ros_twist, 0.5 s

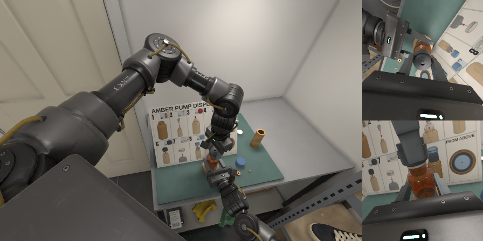R 517 135 80, 65 75 -13, 76 -65 0, 55. L 512 129 154, 1 0 -100, 48 88 0, 45. Base. Head 33 46. Camera 118 44 739, 58 38 -72, 55 -84 0

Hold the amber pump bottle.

right_twist: {linear: {x: 0.000, y: 0.000, z: 0.000}, angular: {x: 0.00, y: 0.00, z: 0.00}}
right_gripper: {position: 0.049}
left_twist: {linear: {x: -0.001, y: 0.001, z: -0.019}, angular: {x: 0.00, y: 0.00, z: 0.00}}
left_gripper: {position: 0.035}
cmd_vel: {linear: {x: 0.000, y: 0.000}, angular: {z: 0.000}}
head: {pan: 0.00, tilt: 0.00}
